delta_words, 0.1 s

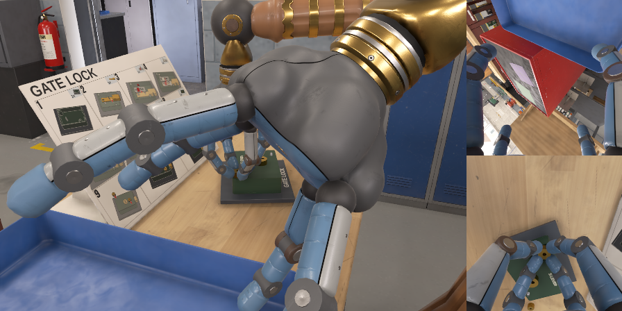R 2 359 710, 1 100 1, -41 -1 91, 16, tips 0 -18 177, 18 0 177, 0 18 177, -17 0 177. L -46 184 224, -72 64 -25, 53 75 40, 195, tips 0 110 179, 110 0 179, 0 -110 179, -110 0 179. Base. Camera 1274, -1 42 91, 100 2 0

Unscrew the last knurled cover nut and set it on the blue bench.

R near 1 tipnear 1 ccw 25 close 15t500508496i486499492m501487492r513500493 L right 0t500500500m500500500 B500500500
